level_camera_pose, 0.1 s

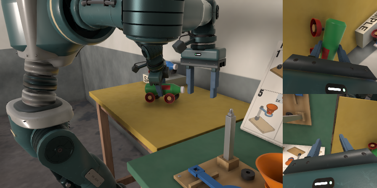R 158 201 616, -1 100 -1, -73 0 69, 60. L 71 287 944, 19 87 45, 30 -48 82, 48. Base. Camera 353, -2 31 95, 100 6 0
R539550404499600499427500569060 L518572486519587545530452582048 B500500500

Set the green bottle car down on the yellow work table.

L518574487520584550531446579047
